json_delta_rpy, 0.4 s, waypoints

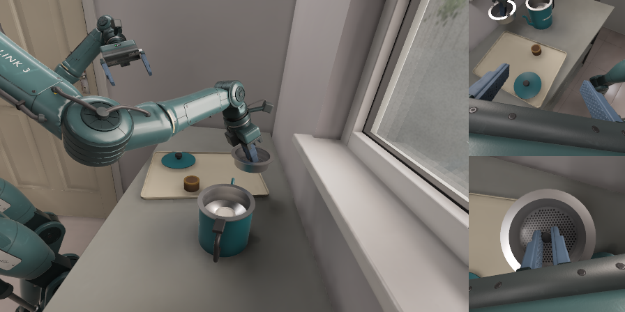R 590 -437 887, 43 -13 -89, -27 -96 0, 14. L 446 -10 1048, -6 -77 -64, -91 30 -27, 110. Base. Camera 102 -804 1200, 66 59 -46, 70 -71 9

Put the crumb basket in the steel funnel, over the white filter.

{"right": {"position": {"x": -143.4, "y": -64.8, "z": 22.2}, "rotation": {"roll": -0.1, "pitch": -0.3, "yaw": -11.9}, "grip": 0.00}, "left": {"position": {"x": -0.1, "y": 0.0, "z": -0.2}}, "base": {"forward": 0.0, "left": 0.1, "turn_left": 0.0}}
